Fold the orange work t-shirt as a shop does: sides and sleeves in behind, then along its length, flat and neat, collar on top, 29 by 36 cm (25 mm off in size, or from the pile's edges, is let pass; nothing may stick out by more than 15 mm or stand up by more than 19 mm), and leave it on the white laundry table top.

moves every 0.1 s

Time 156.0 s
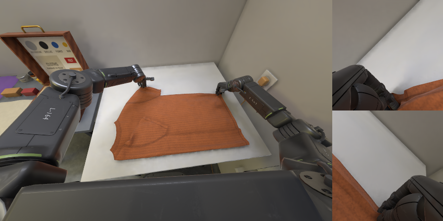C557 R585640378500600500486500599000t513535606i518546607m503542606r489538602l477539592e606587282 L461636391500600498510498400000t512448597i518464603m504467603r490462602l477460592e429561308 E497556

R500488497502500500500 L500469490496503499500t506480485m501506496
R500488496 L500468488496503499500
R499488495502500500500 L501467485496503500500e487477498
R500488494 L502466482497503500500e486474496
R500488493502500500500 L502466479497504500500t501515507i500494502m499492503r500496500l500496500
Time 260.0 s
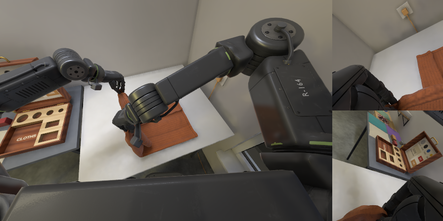C557 R466595291501600500403501525001t513529606i517543606m504541607r490538602l477575592e556536316 L448595340500600500438500422004t512472606i517456606m503455607r489462602l476460592e380556270 E497556

hold
hold
hold
hold
hold
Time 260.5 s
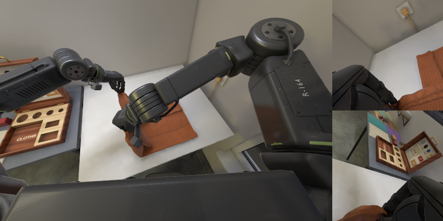C557 R466595291501600500403501525001t513529606i517543606m504541607r490538602l477575592e556536316 L448595340500600500438500422004t512472606i517456606m503455607r489462602l476460592e380556270 E497556

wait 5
R495502496500499500500 L495501497
R488504493 L488503494
R480506490500499499500 L480505491500500499500
R475507488501499499500 L474506490
R472508487501498499500 L470508489500501498500
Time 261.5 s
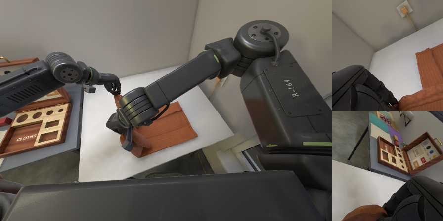C557 R460597289502600500403502524001t513529606i517543606m504541607r490538602l477575592e549537316 L442596338501600500438501422004t512472606i517456606m503455607r489462602l476460592e377556264 E497556

R470509486501498499500 L468509488
R469509486501498499500e465517498 L468509488501500498500
R469509486501498499500e464531497 L468509487
R470509486e469535497 L469509488501500499500
R472508487500498499500e471535495 L471508488
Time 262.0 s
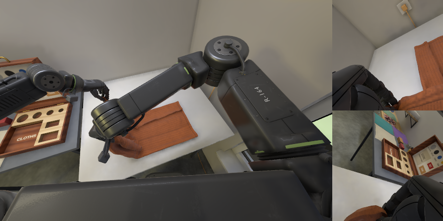C557 R447601283504600501402504521001t513529606i517543606m504541607r490538602l477575592e534545315 L428601333503600501437503422004t512472606i517456606m503455607r489462602l476460592e374556251 E497556

R476507488e474531493 L475507490500501499500e498499486
R481506490e479522493 L480505492500500499500e496496485
R488504493e486512495 L488503495
R495501497501500500500e492504497
R500500498 L500500498
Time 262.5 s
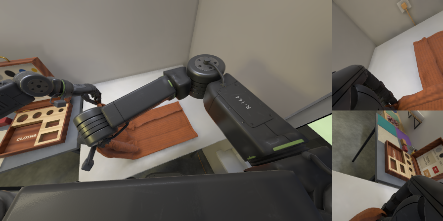C557 R439603280505600502402505520001t513529606i517543606m504541607r490538602l477575592e526553313 L420603330505600501437504422004t512472606i517456606m503455607r489462602l476460592e373554245 E497556

hold
hold
hold
R502499499 L502499500
R504499501 L505499501500501500500 B499501502
R507499503500501500500 L509499504 B499503505
